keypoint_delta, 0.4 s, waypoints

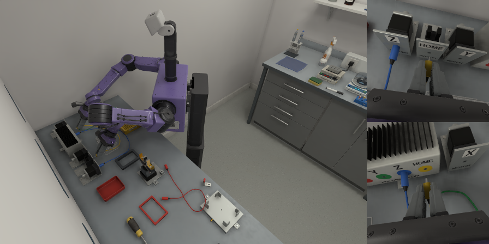R -639 1027 1016, -48 77 -42, -66 0 75, 13. L -453 1021 797, -50 73 -46, -68 0 73, 14. Base. Camera 1933, 2 69 72, 100 -3 0

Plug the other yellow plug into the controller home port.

R500500500491500510508500490 L486508486508499490489499510 B500500500
